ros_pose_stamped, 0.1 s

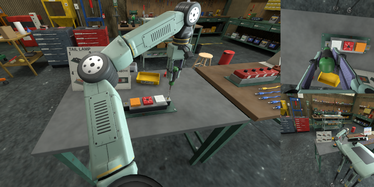R 690 -227 219, 0 -1 -100, -14 99 -1, 31. Base. Head -7 40. Camera 240 -9 496, 76 -9 -64, -11 -99 0
pose: {position: {x: 0.6895, y: -0.2273, z: 0.2189}, orientation: {x: -0.069, y: 0.998, z: -0.007, w: 0.001}}
gripper: {position: 0.0308}
base: {forward: 0.0000, left: 0.0000, turn_left: 0.000}
head: {pan: -0.115, tilt: 0.700}

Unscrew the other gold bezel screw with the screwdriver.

pose: {position: {x: 0.6904, y: -0.2284, z: 0.2159}, orientation: {x: -0.335, y: 0.942, z: -0.008, w: 0.005}}
gripper: {position: 0.0268}
